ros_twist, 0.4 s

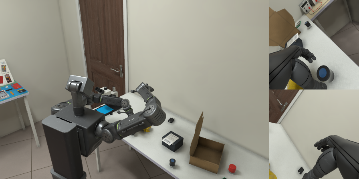R 501 -231 384, 34 6 -94, 92 17 34, 81, tips 13 -10 103, 18 89 104, 3 90 105, -11 90 102, -24 88 86. L 471 -130 86, 0 0 -100, 22 98 0, 62, tips 12 -2 104, 20 -76 105, 5 -77 105, -8 -33 55, -18 -33 50. Base. Camera -716 -818 1156, 77 43 -47, 49 -87 0

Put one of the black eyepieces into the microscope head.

right_twist: {linear: {x: 0.000, y: 0.000, z: 0.000}, angular: {x: 0.00, y: 0.00, z: 0.00}}
right_gripper: {position: 0.081}
right_thumb: {thumb_x: 0.000, thumb_y: 0.000, thumb_z: 0.000}
right_index: {index_x: 0.000, index_y: 0.000, index_z: 0.000}
right_middle: {middle_x: 0.000, middle_y: 0.000, middle_z: 0.000}
right_ring: {ring_x: 0.000, ring_y: 0.000, ring_z: 0.000}
right_little: {little_x: 0.000, little_y: 0.000, little_z: 0.000}
left_twist: {linear: {x: -0.002, y: 0.002, z: -0.014}, angular: {x: 0.00, y: 0.00, z: 0.00}}
left_gripper: {position: 0.054}
left_thumb: {thumb_x: 0.000, thumb_y: -0.016, thumb_z: 0.000}
left_index: {index_x: 0.000, index_y: 0.014, index_z: 0.000}
left_middle: {middle_x: 0.000, middle_y: 0.013, middle_z: 0.000}
left_ring: {ring_x: 0.000, ring_y: 0.000, ring_z: 0.000}
left_little: {little_x: 0.000, little_y: 0.000, little_z: 0.000}
cmd_vel: {linear: {x: 0.000, y: 0.000}, angular: {z: 0.000}}
